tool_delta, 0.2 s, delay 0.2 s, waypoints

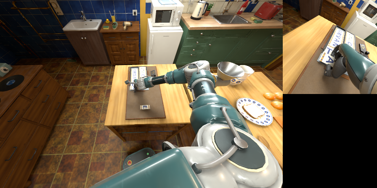R -63 667 513, -26 97 -1, -5 -1 100, 18, tips 18 24 106, 17 68 106, 6 44 66, -10 42 58, -21 41 53. Base. Head -22 56. Camera 684, 0 83 56, 100 0 0

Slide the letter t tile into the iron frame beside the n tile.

R498499505501500500485t499506498i500494500m500500498r500501498l500501499 B500500500
